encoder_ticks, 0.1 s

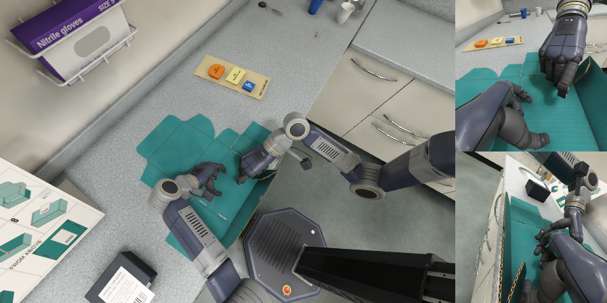R joints -11 9 4 97 39 -84 -51, 420 -26 28, -3 17 -98, 44 89 14, 30, tips 16 16 107, 16 78 108, 6 43 74, -10 40 66, -21 39 59. L joints 14 47 -42 46 76 -86 -49, 497 37 16, -47 -18 -86, -34 94 -2, 43, tips 20 -7 125, 16 -87 126, 6 -43 72, -10 -41 64, -21 -39 58. Torso joints 669. Base. Camera 410 200 694, 18 -37 -91, -83 -55 6
1927,2156,2088,3151,2496,1095,1464,30,16,16,107,16,78,108,6,43,74,-10,40,66,-21,39,59,2206,2579,1573,2575,2916,1074,1492,43,20,-7,125,16,-87,126,6,-43,72,-10,-41,64,-21,-39,58,669,0,0,2048

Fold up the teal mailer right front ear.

1978,2184,2121,3175,2502,1031,1451,30,16,16,106,16,78,108,6,43,74,-10,40,66,-21,39,59,2205,2573,1569,2568,2908,1080,1488,50,15,-2,125,15,-92,126,6,-43,72,-10,-41,64,-21,-40,58,669,0,0,2048
